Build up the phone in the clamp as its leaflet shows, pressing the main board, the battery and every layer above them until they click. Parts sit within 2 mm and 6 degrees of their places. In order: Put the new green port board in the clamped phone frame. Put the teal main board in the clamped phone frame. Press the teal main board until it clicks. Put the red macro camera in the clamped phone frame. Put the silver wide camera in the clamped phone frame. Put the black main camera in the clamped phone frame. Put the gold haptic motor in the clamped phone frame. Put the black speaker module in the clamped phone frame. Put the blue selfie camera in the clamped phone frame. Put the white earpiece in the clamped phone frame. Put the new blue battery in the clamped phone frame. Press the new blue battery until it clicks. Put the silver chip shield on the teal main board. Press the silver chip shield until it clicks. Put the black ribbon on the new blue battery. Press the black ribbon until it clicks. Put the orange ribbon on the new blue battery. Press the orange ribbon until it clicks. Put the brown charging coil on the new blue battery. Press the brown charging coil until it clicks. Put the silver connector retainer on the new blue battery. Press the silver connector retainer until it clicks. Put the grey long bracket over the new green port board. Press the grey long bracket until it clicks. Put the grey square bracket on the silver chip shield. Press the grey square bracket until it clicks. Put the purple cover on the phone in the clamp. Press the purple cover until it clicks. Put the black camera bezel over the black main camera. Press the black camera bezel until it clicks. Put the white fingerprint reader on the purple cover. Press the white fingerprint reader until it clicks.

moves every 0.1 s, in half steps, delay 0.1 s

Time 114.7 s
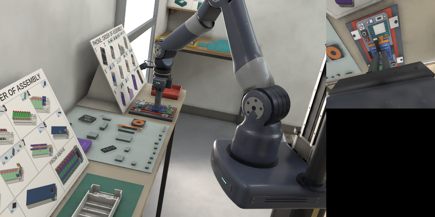C523 R513639588500600499519501598010e552519543

R501500497
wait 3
R502500499
R502502499
hold
R502502499
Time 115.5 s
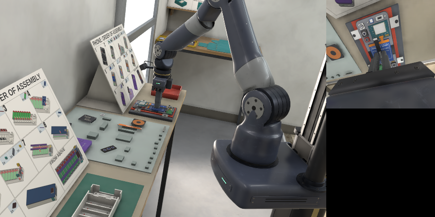C523 R513639587500600499519501598010e552519543

R502502499
R502502499
R499502498
hold
hold
R502500499
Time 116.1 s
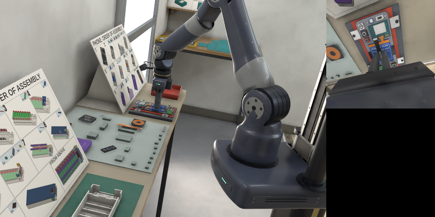C523 R513640587500600499519501598010e552519544

R502500499500500500505
hold
hold
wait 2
R500494500
R500490500
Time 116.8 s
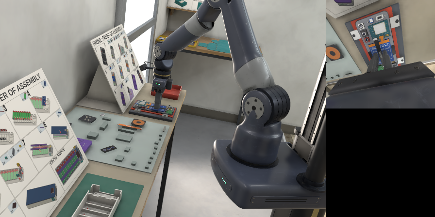C523 R513640587500600499519501598015e552519543

hold
hold
hold
R502500499500500500485
hold
hold
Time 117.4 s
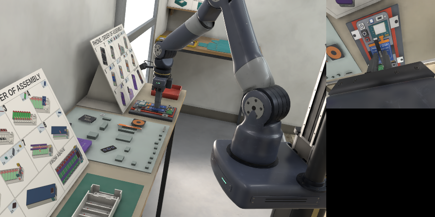C523 R513639587500600499519501598007e552519543

hold
R499500498
R500504500
R500510500
R500514500
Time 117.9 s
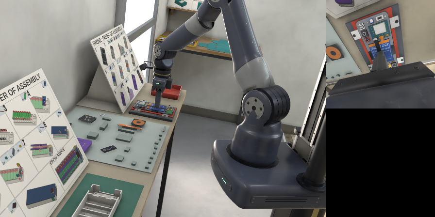C523 R513639587500600499519501598000e552519544

R500516500
R502518499
R502512499
R502504499
R502500499
hold
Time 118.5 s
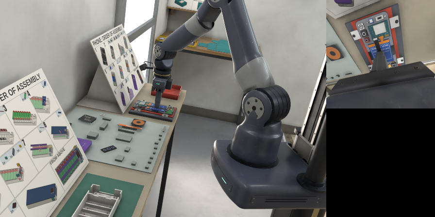C523 R513640587500600499519501598000e552519544

hold
hold
R493480486500500500517
R484462470
R470470441
R457488415
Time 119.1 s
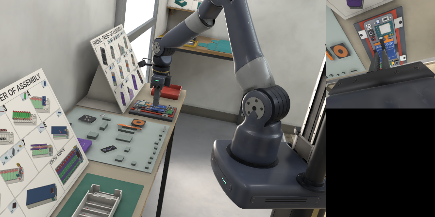C523 R510635581500600499519501598017e552516538

R449496402
R449498402
R450500401
R450500404
R454506410
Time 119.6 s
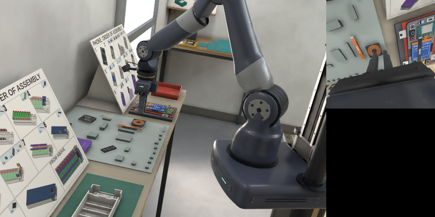C523 R496634554500600500519500598017e546514525

R459516421
R474528450
R489534481
R499524496
hold
